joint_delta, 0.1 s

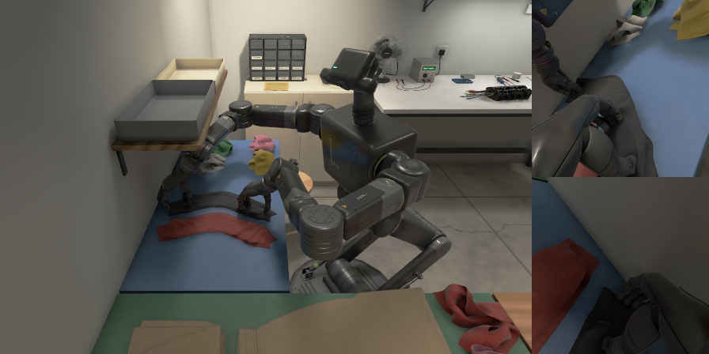R joints 96 44 -88 92 -124 65 -124, 638 -214 818, 1 0 -100, 100 -1 1, 60, tips 15 6 124, 21 81 125, 4 81 125, -12 81 122, -28 83 109. L joints 100 18 -96 121 54 -62 58, 384 -90 817, 2 -2 -100, -58 81 -2, 57, tips 15 -11 124, 21 -83 125, 4 -84 125, -12 -80 122, -28 -82 109. Torso joints 171. Base. Camera 702 760 1538, -32 -77 -55, -92 38 0

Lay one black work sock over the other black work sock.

R500513500521488498512499t501502500i500500500m500500500r500500500l500500500 L505500505505507495502484t500490500i500507500m500503500r500503500l500503500 B500500500
